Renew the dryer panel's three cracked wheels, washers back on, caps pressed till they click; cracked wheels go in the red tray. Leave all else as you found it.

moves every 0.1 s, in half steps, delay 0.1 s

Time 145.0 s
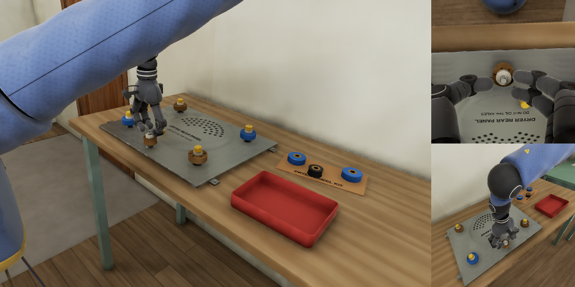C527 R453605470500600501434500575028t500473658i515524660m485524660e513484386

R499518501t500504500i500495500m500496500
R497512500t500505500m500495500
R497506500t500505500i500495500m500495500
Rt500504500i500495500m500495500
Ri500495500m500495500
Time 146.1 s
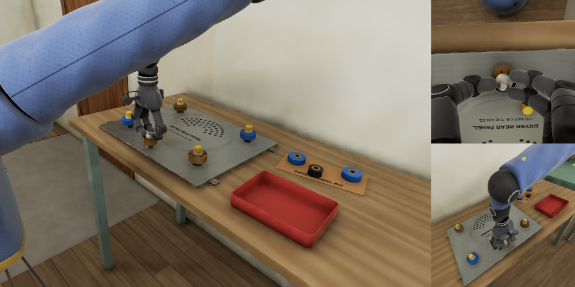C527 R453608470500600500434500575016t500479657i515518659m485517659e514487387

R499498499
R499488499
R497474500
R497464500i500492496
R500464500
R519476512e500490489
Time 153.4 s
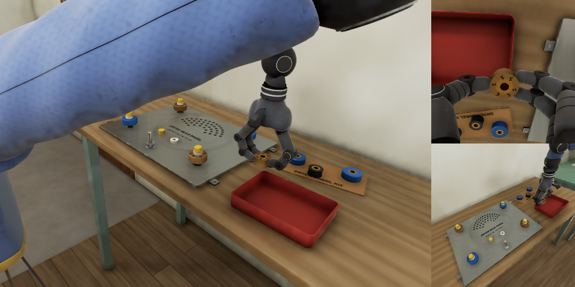C527 R540598416499600500425499566034t500471658i515528660m485527660e523490311

R583510449e505522472
R571524456499496499500e508526480
R546534471e508524491
R518532489
R501516499
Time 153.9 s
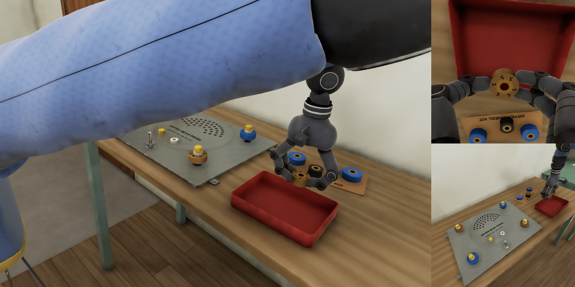C527 R560603404498600500423499563034t500471658i515528660m485527660e524495304

R497500500500500497500
hold
hold
R506506503
R511516502
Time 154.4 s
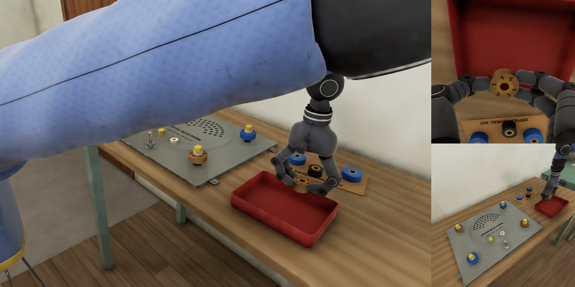C527 R561606403500600500423500563034t500471658i515528660m485527660e524496304

R507534501
R501546501
R497544500
R497532500e507516504
R497520500
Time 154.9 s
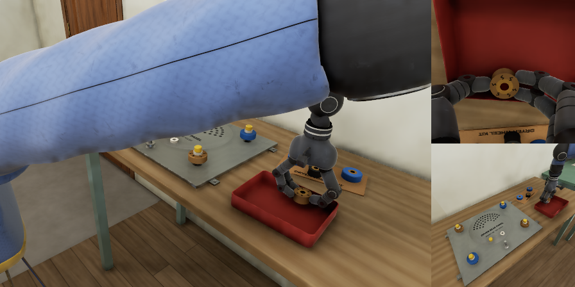C527 R563616404499600500422500563034t500471658i515528660m485527660e527501305

R496506502
R497500500
hold
R497498500
hold
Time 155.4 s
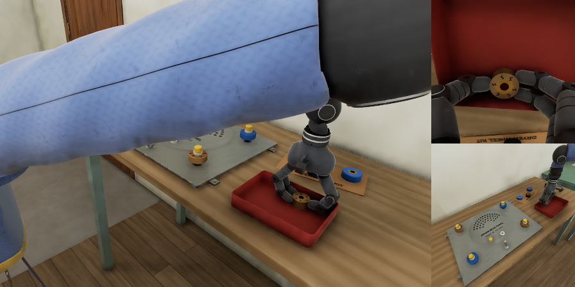C527 R563619404500600500422500563034t500471658i515528660m485527660e527502305

Rt500506498i500495498m500495498
R497496500t500502499i500498499m500498499
Rt500499500i500501500m500501500
R497496500t500498500i500502500m500502500
Rt500497500i500503500m500504500
Rt500496500i500504500m500504500
R497494500
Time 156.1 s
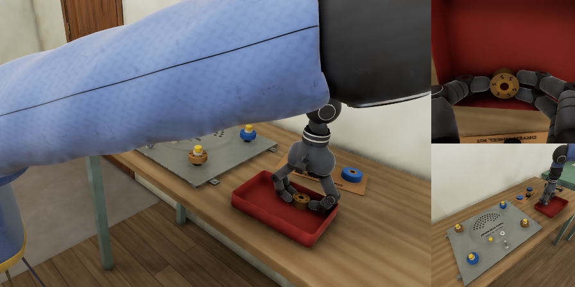C527 R563619404500600500422500563039t500468658i515530660m485530660e527502305

R497480500m500502500
R497464500
R497450500m500501500
R499444504500496500500t500498501i500502501m500502501e492476503
R508452521500484500500m500502501
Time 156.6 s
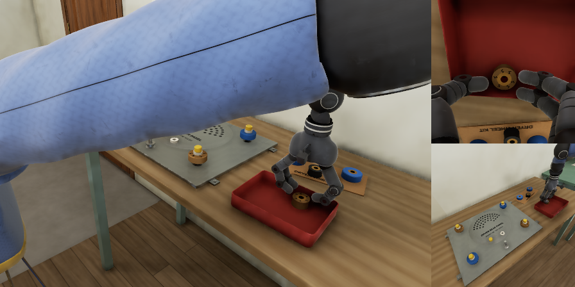C527 R563611404500600500422500563045t500465658i515533660m485533660e526500304

R518466539499474499500
R526484554499468499500
R531494564500468500500
R532498565500468500500e507490580
R531498564499468499500
